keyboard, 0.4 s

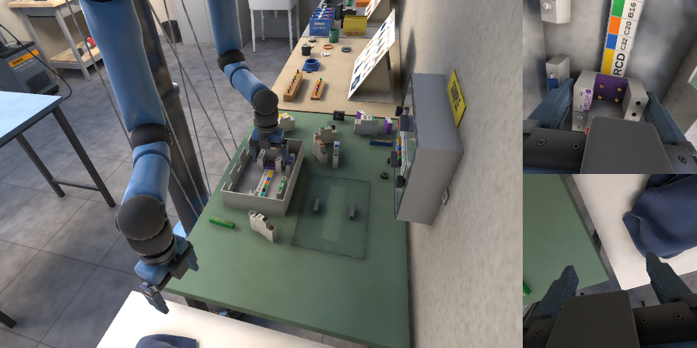R -231 607 339, 0 100 0, -45 0 -89, 94. L -28 693 841, 0 100 0, -96 0 29, 94. Base. Camera 738, -6 67 74, 100 8 0

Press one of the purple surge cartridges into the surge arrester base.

L> r1
